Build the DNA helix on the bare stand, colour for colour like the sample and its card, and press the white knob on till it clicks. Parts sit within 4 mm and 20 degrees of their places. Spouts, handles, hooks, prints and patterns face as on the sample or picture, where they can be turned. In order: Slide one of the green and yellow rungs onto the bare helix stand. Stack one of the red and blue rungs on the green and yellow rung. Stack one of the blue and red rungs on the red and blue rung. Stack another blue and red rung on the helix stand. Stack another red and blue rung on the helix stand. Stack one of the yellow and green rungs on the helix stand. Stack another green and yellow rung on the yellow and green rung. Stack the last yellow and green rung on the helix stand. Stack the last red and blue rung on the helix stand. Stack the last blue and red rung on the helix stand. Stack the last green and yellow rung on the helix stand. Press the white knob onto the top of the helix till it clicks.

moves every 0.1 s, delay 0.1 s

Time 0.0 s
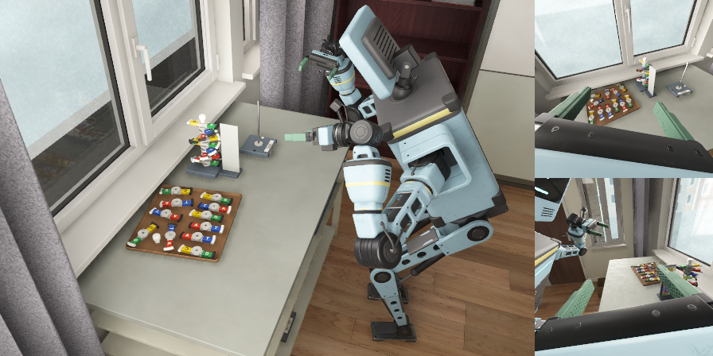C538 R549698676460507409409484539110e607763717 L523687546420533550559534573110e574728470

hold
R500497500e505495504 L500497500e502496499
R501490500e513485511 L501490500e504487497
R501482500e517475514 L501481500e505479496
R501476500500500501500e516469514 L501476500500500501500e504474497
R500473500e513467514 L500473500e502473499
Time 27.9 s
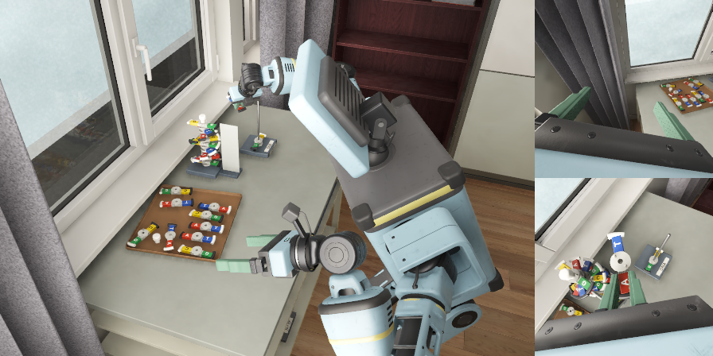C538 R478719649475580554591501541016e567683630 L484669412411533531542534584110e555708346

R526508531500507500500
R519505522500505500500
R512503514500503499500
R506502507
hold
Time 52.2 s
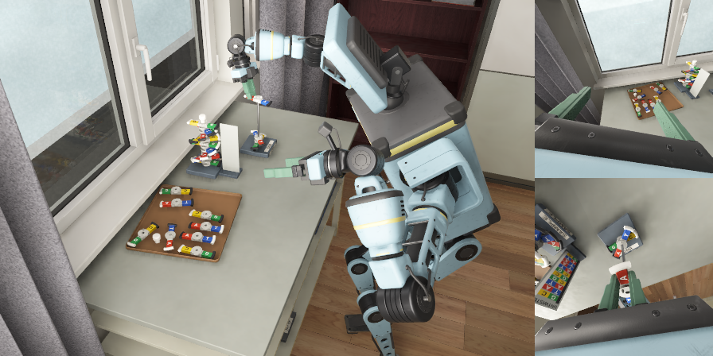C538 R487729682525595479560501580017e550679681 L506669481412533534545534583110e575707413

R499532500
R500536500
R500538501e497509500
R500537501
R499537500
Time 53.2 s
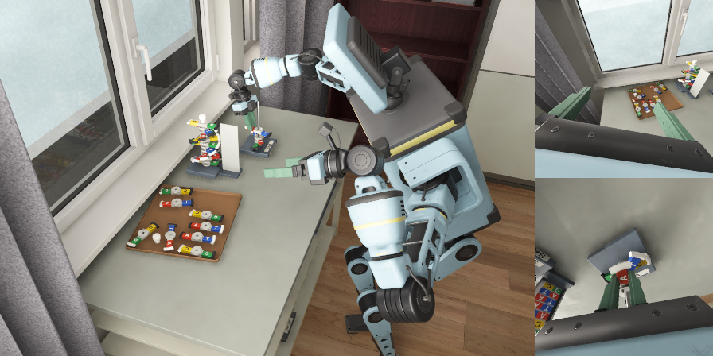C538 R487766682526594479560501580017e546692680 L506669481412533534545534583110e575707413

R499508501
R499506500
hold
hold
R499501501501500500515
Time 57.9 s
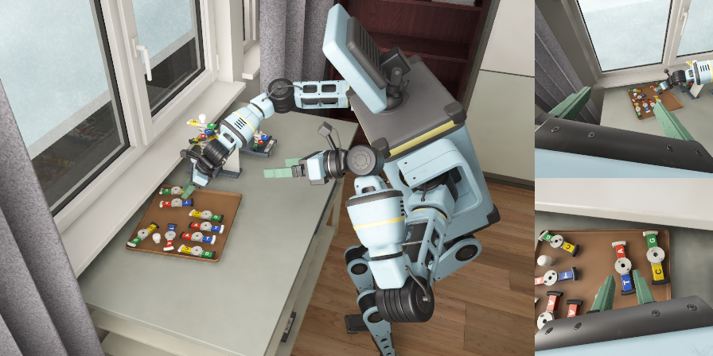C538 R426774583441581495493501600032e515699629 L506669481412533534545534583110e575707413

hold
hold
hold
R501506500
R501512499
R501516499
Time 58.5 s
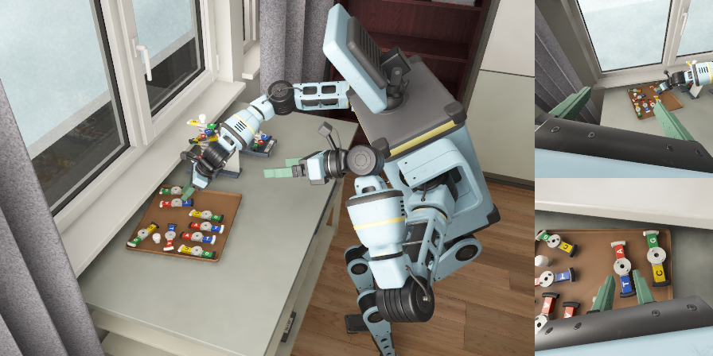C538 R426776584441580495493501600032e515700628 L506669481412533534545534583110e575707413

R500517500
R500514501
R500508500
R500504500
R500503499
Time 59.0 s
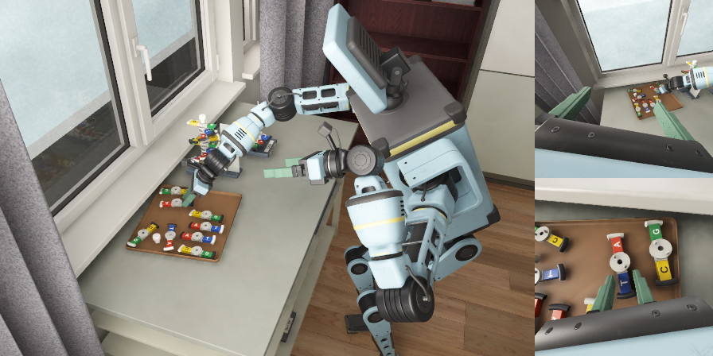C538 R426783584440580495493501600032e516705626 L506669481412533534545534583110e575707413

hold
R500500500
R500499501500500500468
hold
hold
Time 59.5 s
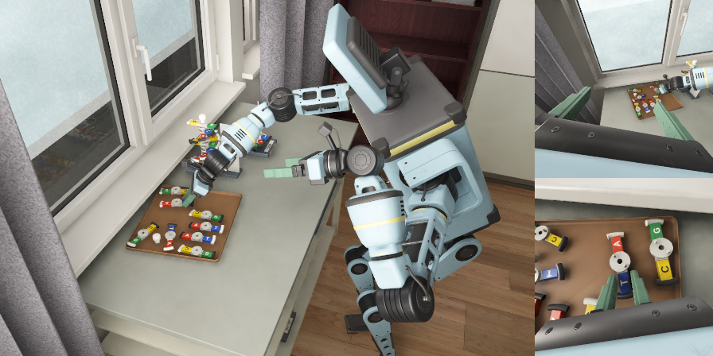C538 R426783583440580495493501600018e516706625 L506669481412533534545534583110e575707413

hold
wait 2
R500494500
R500485500
R501474501
R504466503e500475515
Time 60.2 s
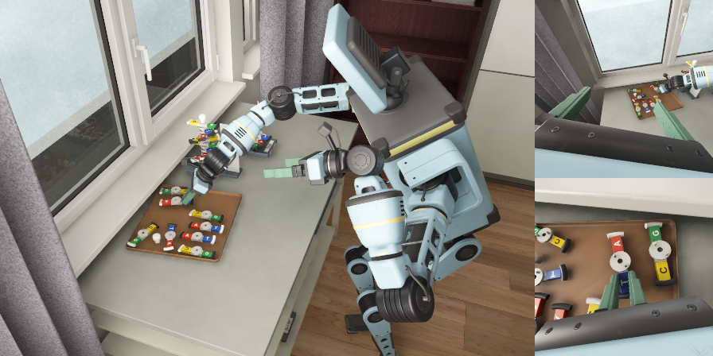C538 R426780583440580495493500600016e516704627 L506669481412533534545534583110e575707413

R507457507e502469521
R512453510500501500500e505466525
R517452513
R520454515500501499500
R524458518500501499500
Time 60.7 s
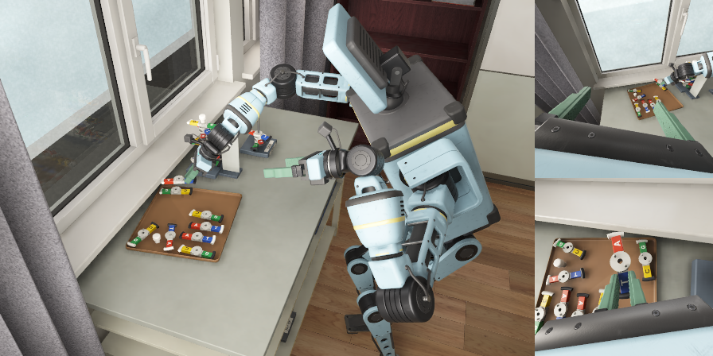C538 R431757588440580496494501600016e518687639 L506669481412533534545534583110e575707413

R528461520
R530463521500501500500
R531463521e523477530
R532465522500501499500
R533466524500501499500
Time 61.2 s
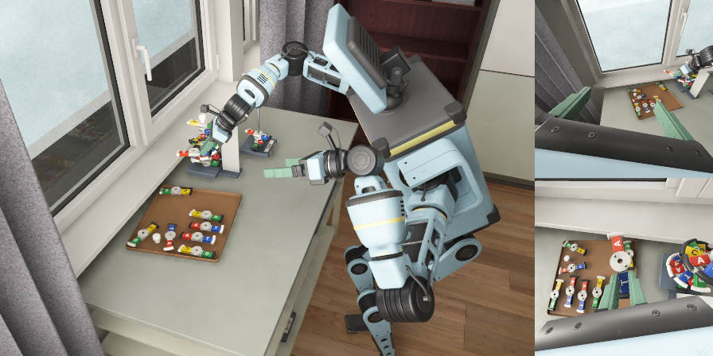C538 R446735599440580497495501600016e528674658 L506669481412533534545534583110e575708413

R533469526
R533472529500501500500
R534477533
R534482536500501499500
R533488538
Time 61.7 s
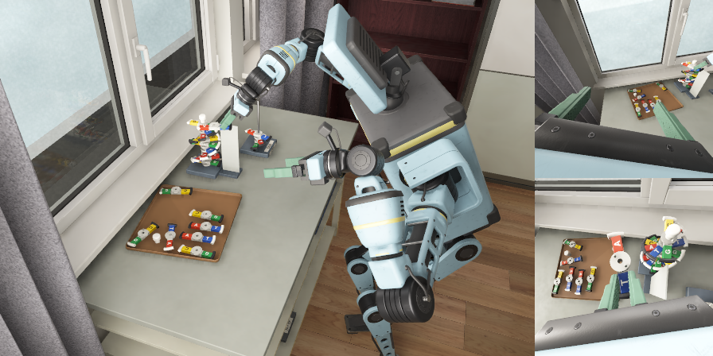C538 R464719615440580497497501600016e545670676 L506669481412533534545534583110e575708413

R532493541500501500500
R531499543500502500500
R529504543
R528508544
R527509545501501500500
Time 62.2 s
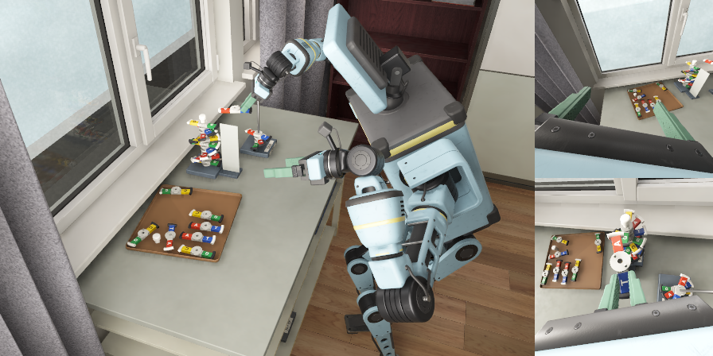C538 R481716638440580499499501600016e569681692 L506669481412533534545534583110e575708413

R527510544
R526511543500501499500
R523510539
R520508533500501500500
R515505523
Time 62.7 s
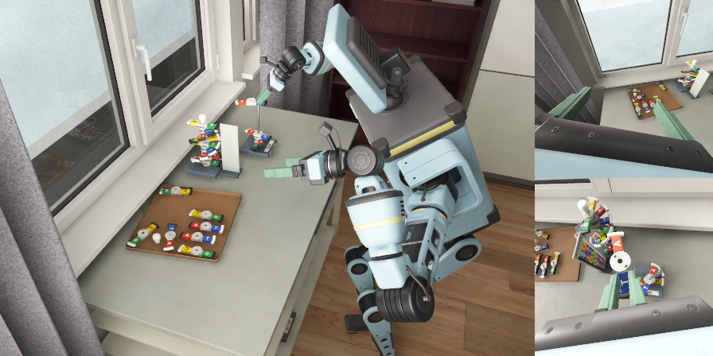C538 R495721662440580500500501600016e594696697 L506669481412533534545534583110e575708413

R509503515
R504502508
hold
hold
hold
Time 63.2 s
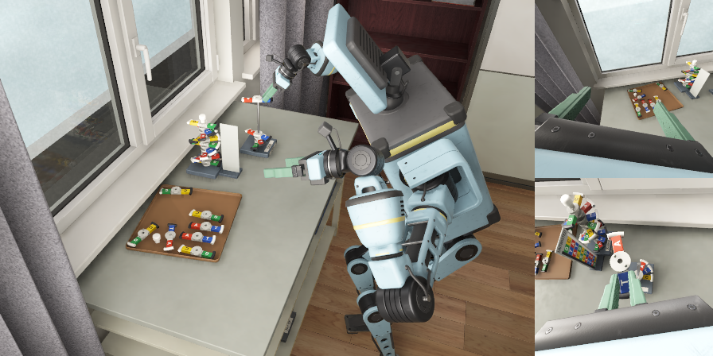C538 R499723669440580500501500600016e601700697 L506669481412533534545534583110e575708413

hold
R500501504
R501501508500501500500
R502502513
R502503517
R502502515500500499500
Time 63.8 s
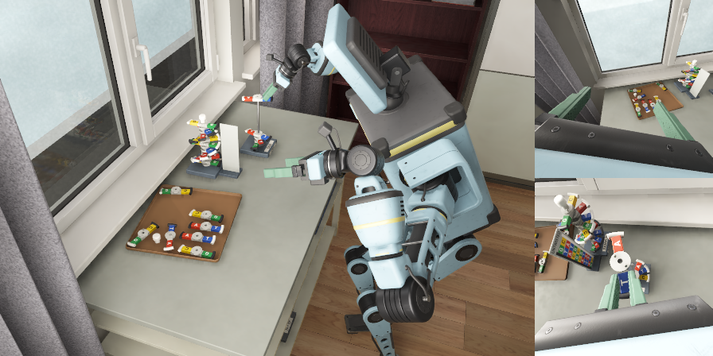C538 R500724674440580501502500600016e603701696 L506669481412533534545534583110e575708413

R502502510
R501503505
R500505502
R500507500
R500509500
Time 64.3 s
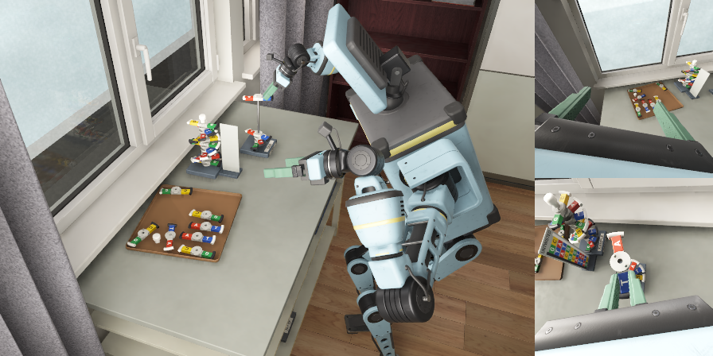C538 R500726678441581501502500600016e605701696 L506669481412533534545534583110e575708413

R500516500
R500525500
R500535500
R500542500e506503499
R500546500e502504499
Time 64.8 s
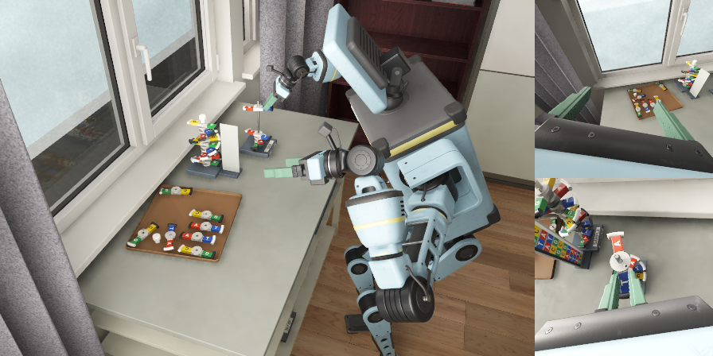C538 R500740678441581501502500600016e607702696 L506669481412533534545534583110e575708413

R500545500e500501500
R500540500e496501500
R500533500e495498501
R500522500e496493502
R500513500e496492502
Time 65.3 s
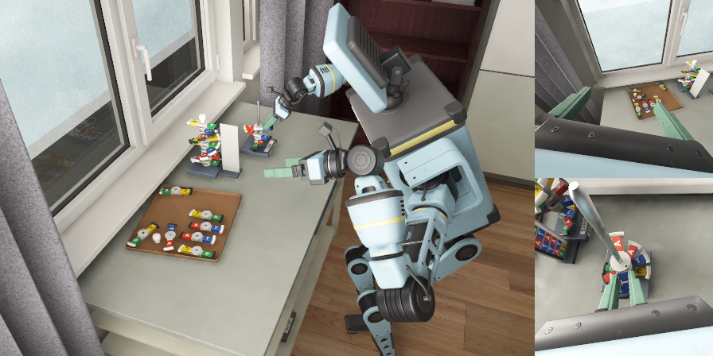C538 R500761678441581501502500600016e606702696 L506669481412533534545534583110e575707413

R500508499
R500505500
R500503500
hold
hold
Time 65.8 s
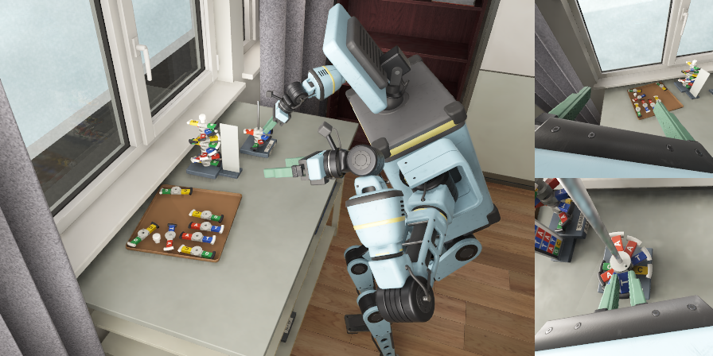C538 R500765678440580501502500600016e604700696 L506669481412533534545534583110e575707413

R500500500500500500516
hold
hold
hold
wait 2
R503494500
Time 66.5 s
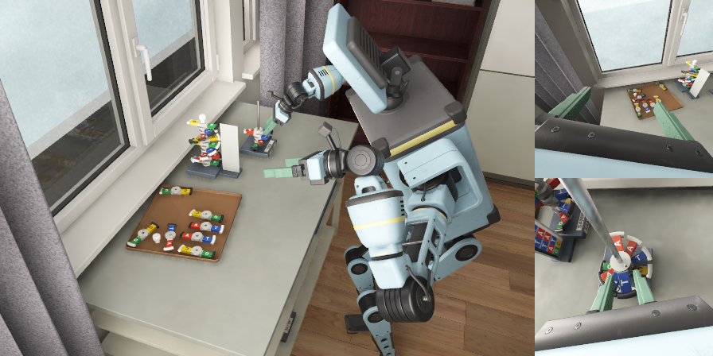C538 R500765678440580501502500600032e604700696 L506669481412533534545534583110e575707413

R506486500
R509477496500501500500
R509473490500502499500
R499481475
R488493460500502499500e470495504
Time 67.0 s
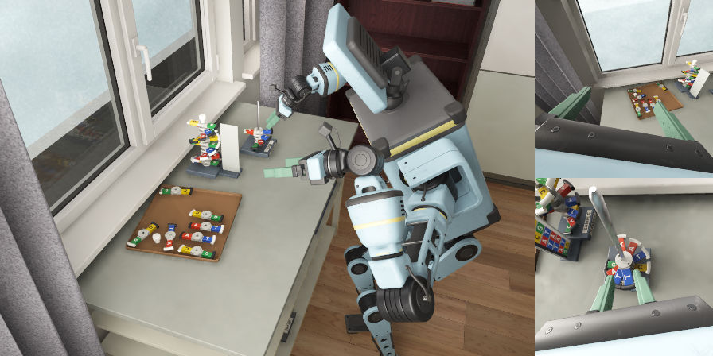C538 R503756676441581502503500600032e609700696 L506669481412533534545534583110e575707413

R482502453500502498500e456491505
R480505452500502499500e446483503
R480506452500502499500
R480506451499502499500
R480506452499502499500
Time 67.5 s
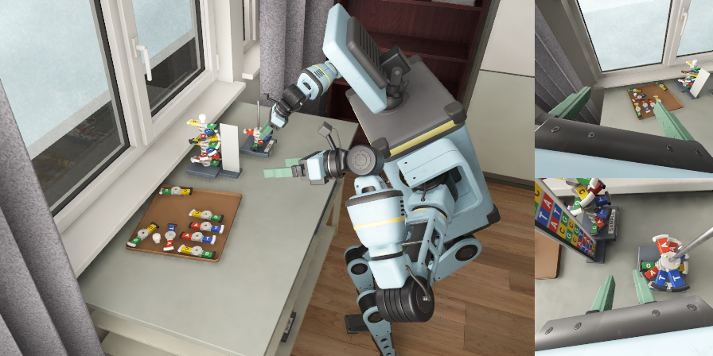C538 R495755651443582504507500600032e585694696 L506669481412533534545534583110e575707413

R480506452500502499500
R480506452500502499500
R480506452e442493469
R480506452499501499500e446493465
R480506452500502498500
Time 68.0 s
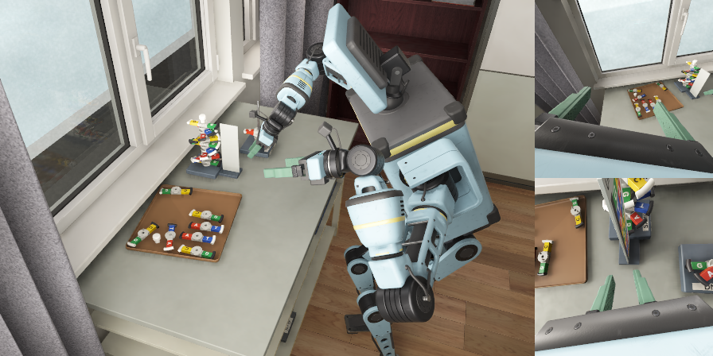C538 R485759624444583506510500599032e551688684 L506669481412533534545534583110e575707413

R480506452500502499500
R480506453500502499500e460503458
R480505453499502499500e465501458
R480505452e468503454
R481506452500501499500e472505453
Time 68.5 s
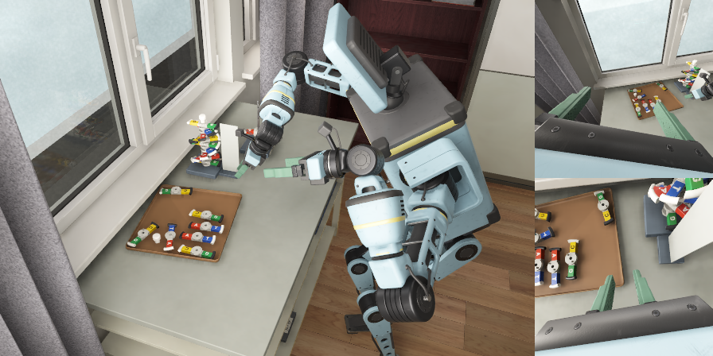C538 R474762597447584507514500599032e528688660 L506669481412533534544534583110e575707413

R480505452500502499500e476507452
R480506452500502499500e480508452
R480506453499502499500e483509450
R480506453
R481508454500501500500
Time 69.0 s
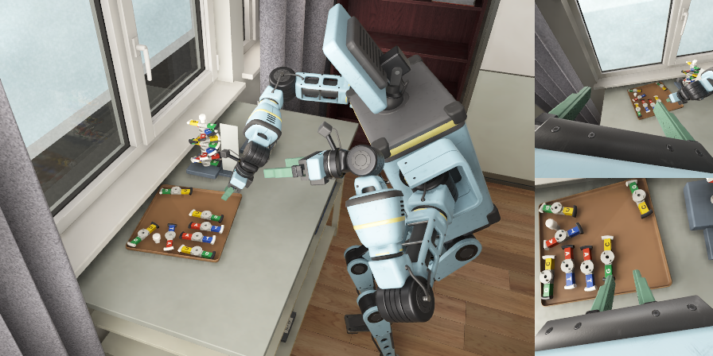C538 R464766570449586509518500598032e516691633 L506669481412533534545534583110e575707413

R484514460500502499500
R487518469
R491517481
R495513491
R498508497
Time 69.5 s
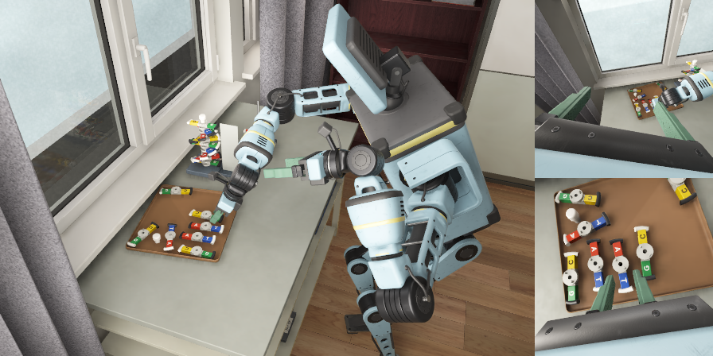C538 R456773550451587510520500598032e514700610 L506669481412533534545534583110e575707413

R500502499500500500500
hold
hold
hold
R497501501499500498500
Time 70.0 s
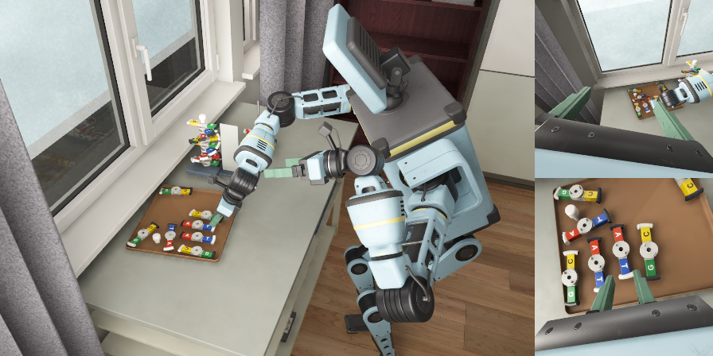C538 R456775549451587510520500598032e514701609 L506669481412533534545534583110e575708413

R494502502498500496500
R491503503498501494500
R489503504498501492500
R489504504498500491500
R490504504498500492500
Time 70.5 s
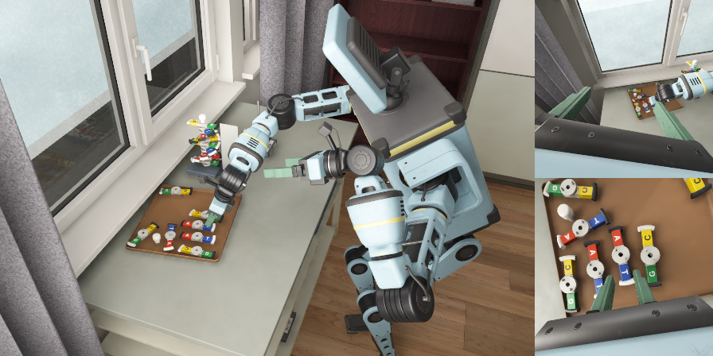C538 R452776551461592508521501598032e515703608 L506669481412533534545534583110e575708413

R493508502
R497512501
R499513500500500500500
R499511500
R500509500
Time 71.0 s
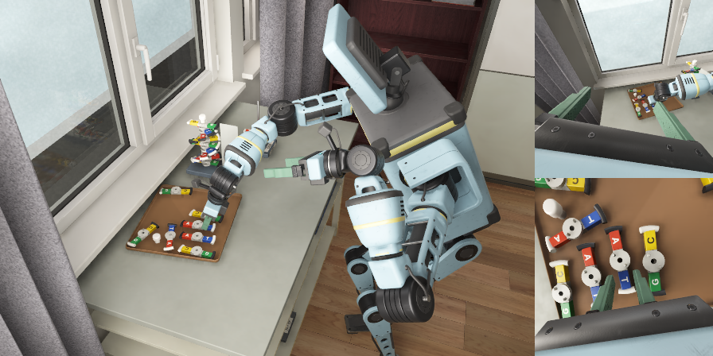C538 R449782551466594506521501598032e516707604 L506669481412533534545534583110e575708413

R500507500
R500504500
R500502500
hold
R500501500500500500467
hold
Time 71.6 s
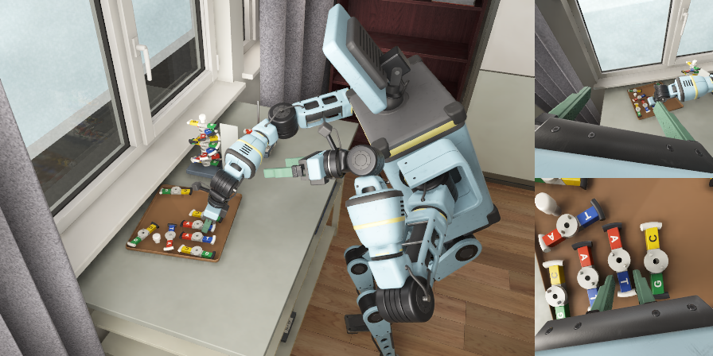C538 R449784551466594507521501598032e516709603 L506669481412533534545534583110e575708413

hold
hold
hold
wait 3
R500493500
R501484501
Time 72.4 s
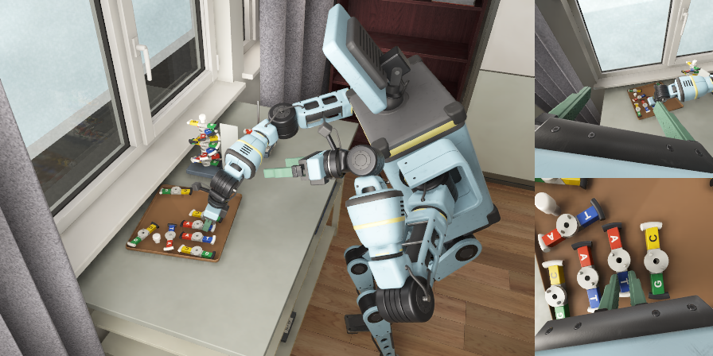C538 R449785551466594507521501598017e516709603 L506669481412533534545534583110e575708413

R502474504500503500500
R504467509500507499500
R511463518500512499500e496472523
R518463527500517500500
R524469534500518500500
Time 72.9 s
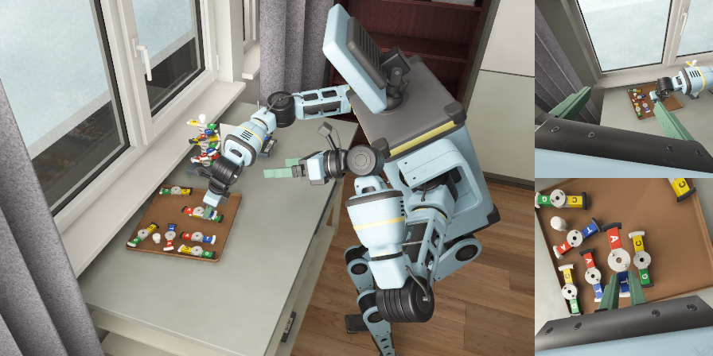C538 R451770556467594510531501595017e514699610 L506669481412533534545534583110e575707413

R529477537500518499500
R530480538500519499500
R529482537500519499500
R528482535501519499500
R528483534501519499500
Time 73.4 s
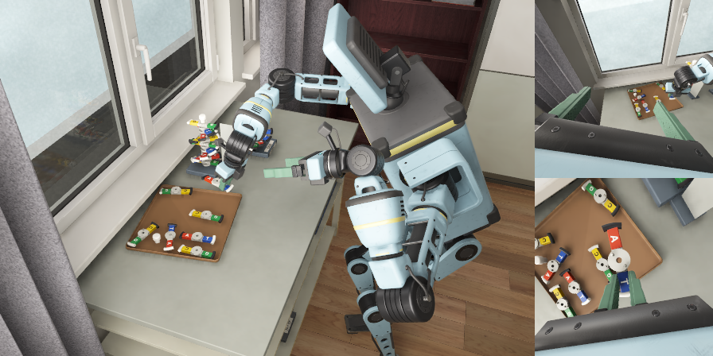C538 R466756576472594520562502579017e515689632 L506669481412533534545534583110e575707413

R527484533500518500500
R526484533500518500500e512490529
R526484532500519499500e512489525
R525485530500519499500e513490524
R524486529500519499500
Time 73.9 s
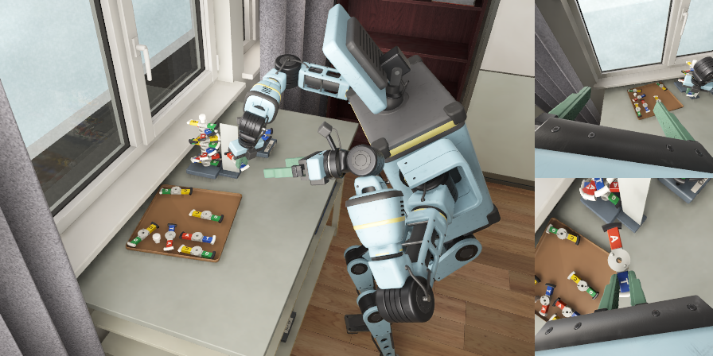C538 R480747594481594528585501553017e521683648 L506669481412533534545534583110e575708413

R523486528501519499500
R522487527501518499500
R519487525500518500500
R517488524500518500500
R515489522500518500500
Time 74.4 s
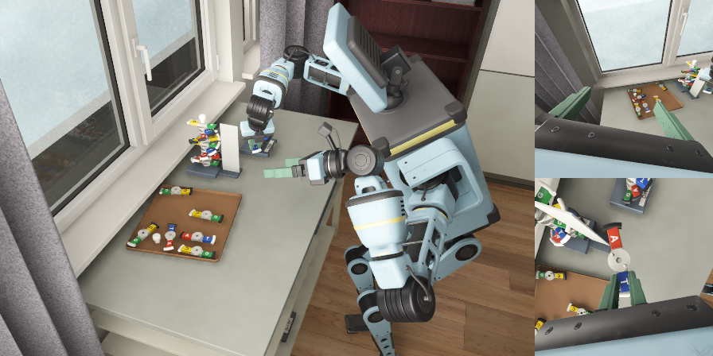C538 R492739610492594533598501520017e529680661 L506669481412533534545534583110e575707413

R513490521500519500500
R512489521500519499500e513491512
R512487525500518499500e518482515
R511485531501518500500e521481516
R507485533501518500500e520490516
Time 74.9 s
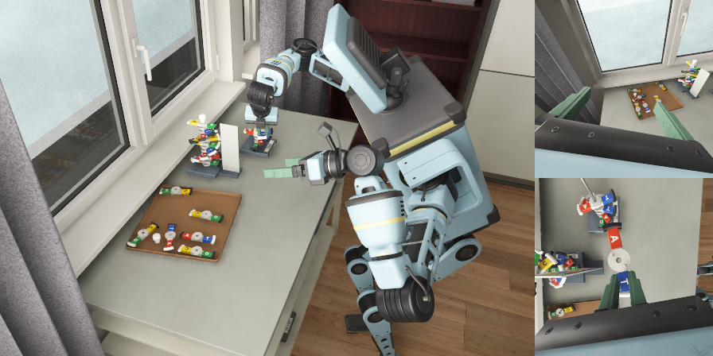C538 R499733622505594533599500484017e537676670 L506669481412533534545534583110e575708413

R502487532500518500500e517497514
R497489529500518500500
R493490527500518500500e509496506
R493493526500518499500e508493504
R492494526501518500500e506495503
